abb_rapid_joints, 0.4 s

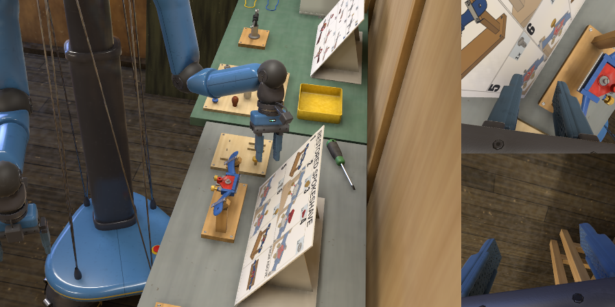R joints -1 31 74 0 -105 1, 613 -211 132, 0 0 -100, 0 100 0, 94. L joints 37 7 115 16 -107 148, 450 420 174, 33 -7 -94, -4 -100 6, 38. Torso joints 791. Base. Camera 1532 5 1157, -73 21 -65, 24 97 4
T_ROB_R: MoveAbsJ [-0.6,30.6,73.9,0.0,-104.5,0.6], vmax, fine, tool0;
T_ROB_R: g_MoveTo 94.0;
T_ROB_L: MoveAbsJ [36.7,6.7,114.9,15.6,-107.5,148.2], vmax, fine, tool0;
T_ROB_L: g_MoveTo 38.0;
Set_torso [790.7];
Set_base [0.0,0.0,0.0];

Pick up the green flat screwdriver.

T_ROB_L: MoveAbsJ [39.7,6.3,115.1,15.7,-108.9,145.4], vmax, fine, tool0;
Set_base [0.1,0.2,0.0];
